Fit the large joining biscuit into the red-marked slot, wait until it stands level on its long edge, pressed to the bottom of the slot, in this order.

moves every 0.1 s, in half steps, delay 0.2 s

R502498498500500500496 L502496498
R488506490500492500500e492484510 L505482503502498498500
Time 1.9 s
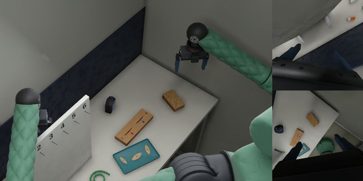C550 R577870595500600500599500513110e685856543 L419869501500600500401500487110e432836377

R468522479500478500488e494462521 L508458513504496491490
R449536467500464500500e489440530 L515430526507494484500e477454529
R435550453500450500492e472454525 L523410535510490478485e471434532
R428556442500442502500e453484511 L533404537512488476500e474444535
R429560436498442502492 L537412538511488474480
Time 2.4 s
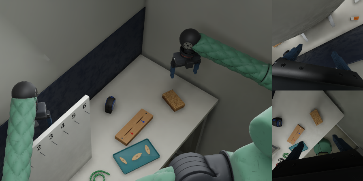C550 R569877589501600500595499532090e686849546 L421860505508600504402508484089e431834379

R435558431500442502500 L543416535511488474500
R440552428500442502492 L546424530513488473480
R445550423500442500500 L551430525513488473500
R446550416500440500492 L557434524515488471484
R450552416500440500500 L563440523515488471500
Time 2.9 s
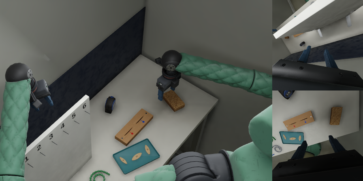C550 R552891575500600500569500572074e676850546 L430840514528595515408531476046e427827386

R453550419500442502492 L565448525513488471492e499504514
R454550417498442502500 L569454524513488469500e501512508
R454548417498442500493e446508492 L573460521515486469500e505522507
R456548416500442500500e443506490 L575466519515486469500e511534506
R454548413500440500493e441508486 L578470516515486469500
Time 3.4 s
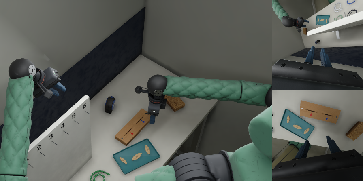C550 R537907551500600500516500599051e665854544 L447825522550580532424559471022e428831389

R456552416500442500500e442512484 L580474516515486469500
R461552428500444502497 L580480514515488471500
R470562445500442502500 L580482514515488471500
R481574463500442500500 L582486514515488469500
R492572479500450500500 L582490514513486469500
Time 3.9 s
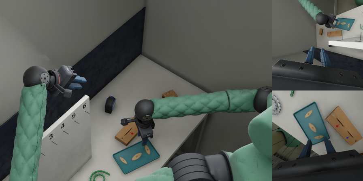C550 R525921530500600500463500593041e653856541 L467819527564559548447580472022e432844389

R500560490498460500500 L584492513513486469500
R504536497500476502500 L569492510512488476500
R502518498500490502500 L554496506511492482500
L533496502508496488500
hold
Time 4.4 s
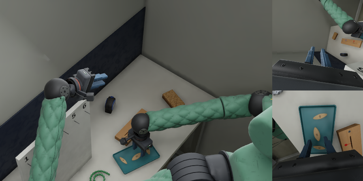C550 R524937527500600500432500574041e648859538 L487817531570536561472593477022e441860389

hold
R502498500 L504498497
hold
hold
R504494497 L506494497
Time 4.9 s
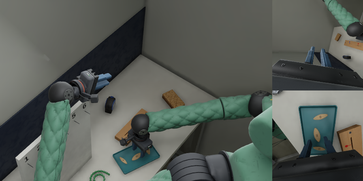C550 R523938526500600500432500574041e648859538 L489817531571532563476595479022e444865389

R506494497 L507494495e496492501
hold
hold
L504496497
hold
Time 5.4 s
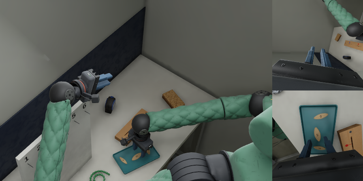C550 R524937526500600500432500574041e648859538 L490817531571532563476595479022e444864388

R497502496500500500493
R490514492
R488524488
R492528491
R499524496
R502516500
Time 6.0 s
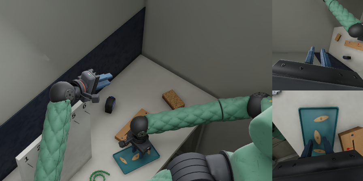C550 R522940525500600500432500574034e646861536 L490817531571532563476595479022e444864388

hold
hold
R504500499500500500483
hold
hold
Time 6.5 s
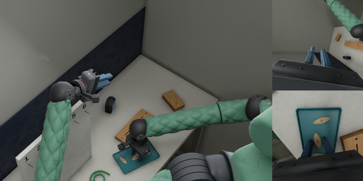C550 R522944525500600500432500574034e645863535 L490816531571532563476595479022e444863388

hold
hold
R502500498
R502500498500500500493
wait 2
R502476498498500500500e493488505
R502448498496500503500e499478514
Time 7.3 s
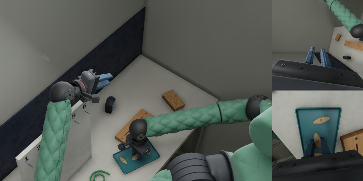C550 R522944525500600500432500574022e645863535 L490817531571532563476595479022e444864388

R498416500497500505500
R494396501495500505500
R487390506495500505500
R484388511495500507500
R480388514495500507500
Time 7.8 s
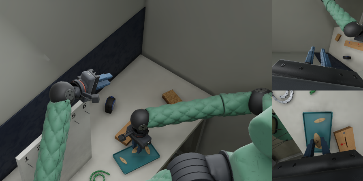C550 R520926526497600497432500574022e647857539 L490816531571532563476595479022e444864388

R480390512493500505500
R480392512493500505500e479454518
R482392511495500507500
R480390514495500507500
R480390512493500507500 L504496497
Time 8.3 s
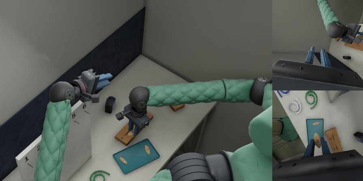C550 R515898529491599492433500574022e646846545 L490817531571532563476595479022e444864388

R482394511493502505500
R482390511495502505500
R480388514495500507500
R480392514495500507500
R482394513495500507500
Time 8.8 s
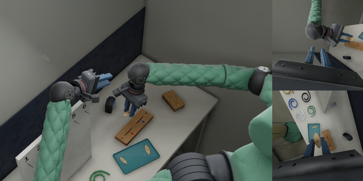C550 R510872533486598487433501574022e643835548 L490817531571532563476595479022e444864388

R482390511495500507500e467450506
R479390510495500505500e464446504
R477390506495500505500e460448501
R471394499495500507500e453454496
R467396496495502507500e450450495
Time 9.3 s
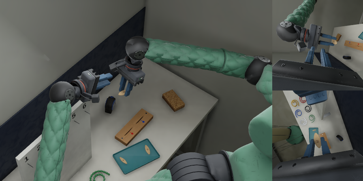C550 R503841537480596482433500574022e637822551 L490817531571532563476595479022e444864388

R473414495497502505500
R481440493498500502500
R491466496
R499486496
hold
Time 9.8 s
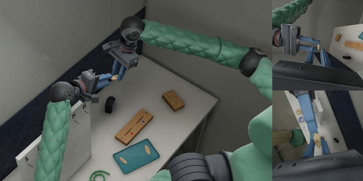C550 R496820536477595479433500575022e629811551 L490817531571532563476595479022e444864388

hold
hold
hold
hold
R503496495
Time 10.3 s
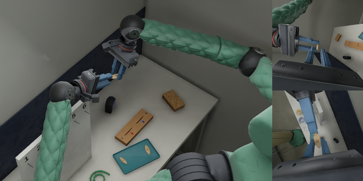C550 R496820536477595479433500575022e628810550 L490817531571532563476595479022e444864388

R503496495
hold
hold
L514502508500500500494
L521506515
L521504515
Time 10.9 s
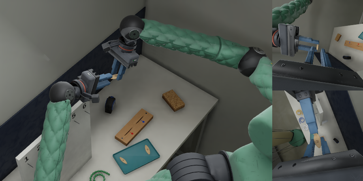C550 R496820536477595479433500575022e628810550 L490817531571532563476595479022e444864388

L514502508
hold
hold
L504496497500498500484
hold
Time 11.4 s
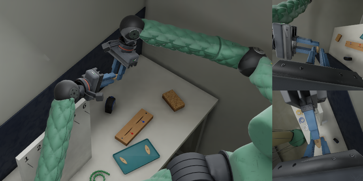C550 R496820536477595479433500575022e628810550 L493818534571532563476595479016e443863390

R504498497500500500515 L504496499500500500500
R502498498500500500512
hold
hold
R504496497 L503496495495498497500
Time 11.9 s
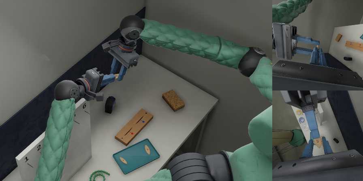C550 R496820536477595479433500574037e628810550 L493818534571532563476595479003e443863391

L503496495469486473500
R504494499 L504496497442474448500
R504492499 L504498497429468436500
L502496498425466434500
R504494497 L502496498425466434500e470438483
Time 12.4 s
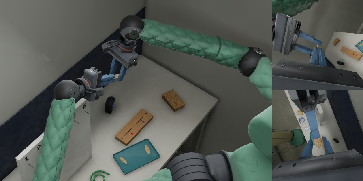C550 R495820536477595479433500574034e628810550 L493818534571532563491592463003e440859389

L504496497425466434500
R506494497 L504498497425464432500
L504496497427466436500
R504494499 L504496497456480461500
L504496497483492485500
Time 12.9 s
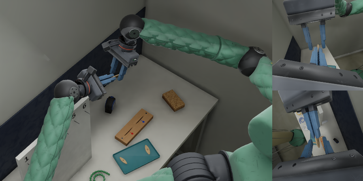C550 R496819536477595479433500574034e628809550 L493818534571532563557526422003e434843383

hold
hold
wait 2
L502496498
L501496496
R504496497
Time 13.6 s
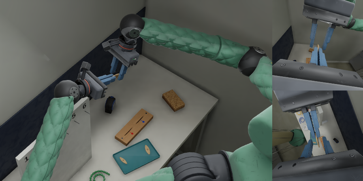C550 R496819536477595479433500574034e628809551 L493818534571532563567500425003e432839381

hold
hold
R504496497500500500466
hold
hold
hold
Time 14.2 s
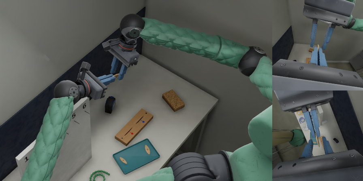C550 R496819536477595479433500574032e628809551 L493818534571532563567500425003e432840381

hold
hold
L504496497500500500515
hold
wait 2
R509502503 L494492489
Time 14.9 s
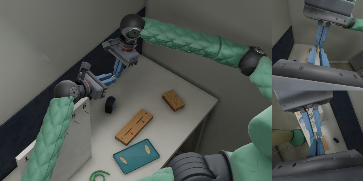C550 R496819536477595479433500574003e628809551 L493818534571532563567500426018e432840381

R518510511 L477484476
R523532516502500500500 L467480465
R521560516504498497500 L465480464
R519584517505496495500 L472484470
R517598517505496495500 L487490484
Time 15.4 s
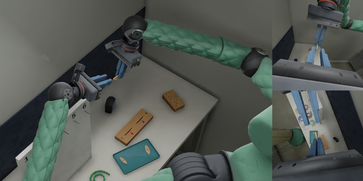C550 R499824539477595479433500574003e631811551 L488816529571532563567500426018e435843378

R515600518505496495500
R515600518507496495500 L504496499
R517602517507494495500e503534491
R517598515507494495500e501530492
R517600515507496495500e498534490
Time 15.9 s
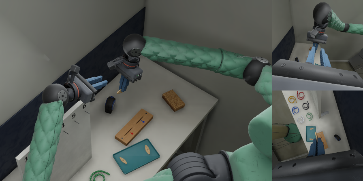C550 R502851544483597483430500571003e636823550 L485814527571532563567500426018e437846376

R515598514507496495500e496538487
R515600516507496495500e493538485
R515602516507494495500e491534485
R517600517507494495500
R517600517507496495500
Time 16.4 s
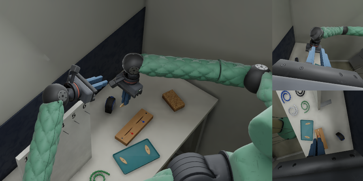C550 R506878549489599488427500568003e639832548 L485814526571532563567500426018e436846376

R515598516505496495500
R515598516507496495500
R515598516507496495500
R515598514507496495500e478530480
R513596514507494495500e474528478
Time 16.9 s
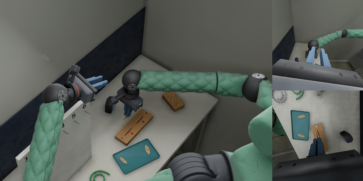C550 R509903553494600493424500565003e639841545 L485814526571532563567500426018e436846376

R510590510507494495500e471528475
R507580505505496495500e469528473
R504556501506498497500
R504536499
R504518497502498500500
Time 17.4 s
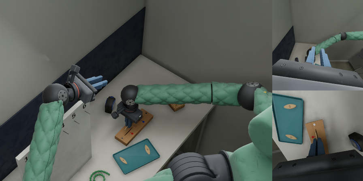C550 R512930557500600498421501561003e636849540 L485814526571532563567500426018e436846376

R504506497
R502502498
hold
hold
hold
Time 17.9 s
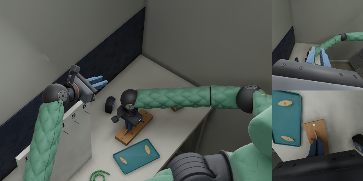C550 R512935557500600500420500561003e635851538 L485814526571532563567500426018e436846376

hold
hold
hold
R502496500
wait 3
R502498498
R503504495
R505508495
R506508497
R504508499
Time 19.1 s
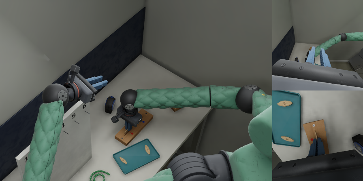C550 R512935557500600500420500561003e634852538 L485814526571532563567500426018e436846376

R502508500
R502512500
R502514500
R502512498
R502512498
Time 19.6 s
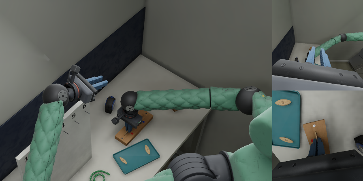C550 R512938557500600499421501561003e634853537 L485814526571532563567500426018e436846376

R502512498
R502514498
R502498498500500500500
hold
hold
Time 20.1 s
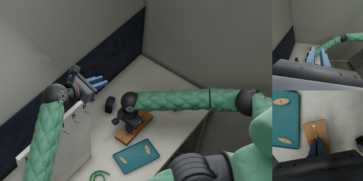C550 R512939557500600499421501561003e634854537 L485814526571532563567500426018e436846376

hold
hold
hold
hold
R502498498502500500500
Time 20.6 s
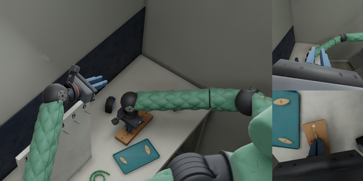C550 R512939557500600499421501561003e634854537 L485814526571532563567500426018e436846376

R502502498
R502506498
R502510498
R502514498
R502518498
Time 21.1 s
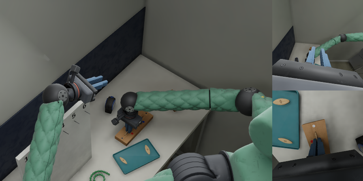C550 R512939557500600499421501561003e634854537 L485814526571532563567500426018e436846376

R502522498
R502498500
R502498498
hold
hold
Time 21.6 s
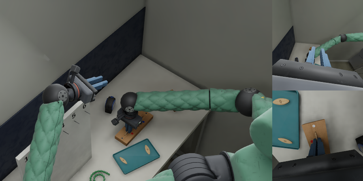C550 R512939557501600500421501561003e634854537 L485815526571532563567500426018e436846376

hold
hold
R502498498500500502517
hold
hold
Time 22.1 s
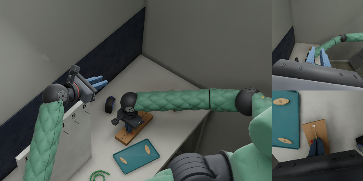C550 R512939557501600500421501561003e634854537 L485814526571532563567500426018e436846376

R502498498500498500500
R502494498500498500506
R502480498
R504462497500500500510
R504438497
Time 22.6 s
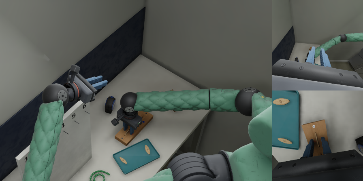C550 R512939556500600500420501561026e634854537 L485814526571532563567500426018e436846376

R502420500500500500504
R502416500
R502428500e492466514
R502454498
R502478498
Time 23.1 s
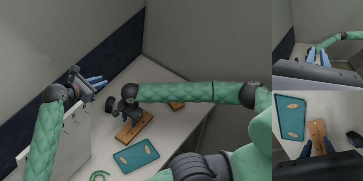C550 R512923556500600500420500561040e637848541 L485814526571532563567500426018e436846376

hold
hold
hold
hold
hold
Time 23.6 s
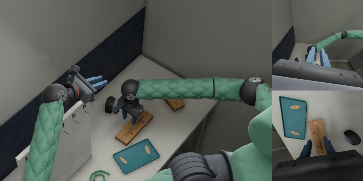C550 R512918556501600500420501561040e637845543 L485814526571532563567500426018e437846376

hold
hold
hold
hold
hold
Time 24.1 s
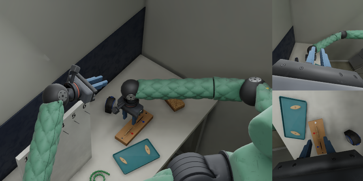C550 R512918556501600500420501561040e637845543 L485814526571532563567500426018e437846376

hold
hold
hold
hold
hold
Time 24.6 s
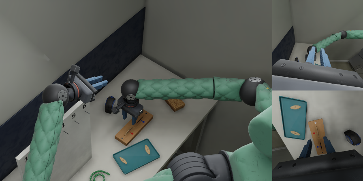C550 R512918556501600500420501561040e637845543 L485814526571532563567500426018e437846376

hold
hold
hold
hold
hold
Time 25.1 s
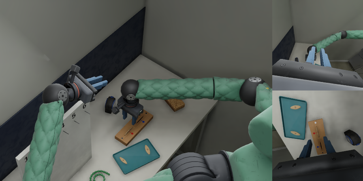C550 R512918556501600500420501561040e637845543 L485814526571532563567500426018e437846376

done
